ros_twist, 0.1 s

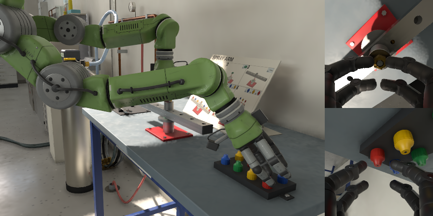R 577 -547 54, 45 -45 -77, 71 71 0, 35, tips 18 -25 146, 18 25 146, -18 26 147, -18 -26 147. L 568 -67 115, 0 0 -100, -69 -73 0, 14, tips 19 16 131, 18 -14 130, -18 -10 129, -18 10 129. Base. Camera 86 -923 328, 47 85 -23, 88 -48 1

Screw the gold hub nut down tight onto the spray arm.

right_twist: {linear: {x: 0.000, y: 0.000, z: 0.000}, angular: {x: 0.00, y: 0.00, z: 0.00}}
right_gripper: {position: 0.035}
right_thumb: {thumb_x: 0.000, thumb_y: 0.000, thumb_z: 0.000}
right_index: {index_x: 0.000, index_y: 0.000, index_z: 0.000}
right_middle: {middle_x: 0.000, middle_y: 0.000, middle_z: 0.000}
right_ring: {ring_x: 0.000, ring_y: 0.000, ring_z: 0.000}
left_twist: {linear: {x: 0.026, y: 0.007, z: 0.007}, angular: {x: -0.01, y: 0.00, z: -1.39}}
left_gripper: {position: 0.000}
left_thumb: {thumb_x: 0.000, thumb_y: -0.016, thumb_z: -0.021}
left_index: {index_x: 0.000, index_y: 0.021, index_z: -0.021}
left_middle: {middle_x: 0.000, middle_y: 0.024, middle_z: -0.018}
left_ring: {ring_x: 0.000, ring_y: -0.026, ring_z: -0.019}
cmd_vel: {linear: {x: 0.000, y: 0.000}, angular: {z: 0.00}}
